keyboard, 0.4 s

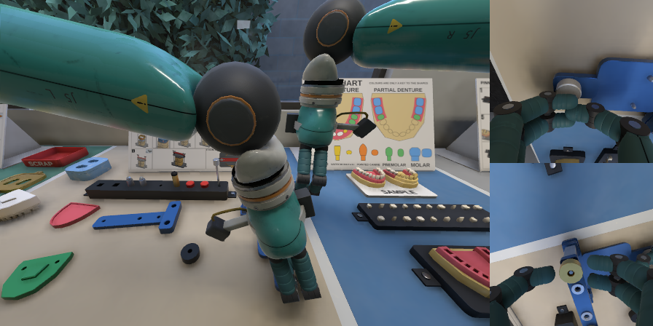R 115 186 267, 0 100 0, -23 0 -97, 34, tips 0 -26 129, 12 25 130, -12 25 131. L 74 246 138, 35 94 -1, 1 1 100, 0, tips 0 2 127, 12 -2 128, -12 -3 129. Base. Head 0 28. Camera 1070, 0 47 88, 100 0 0

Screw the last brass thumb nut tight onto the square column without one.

R> a1 q46 x1
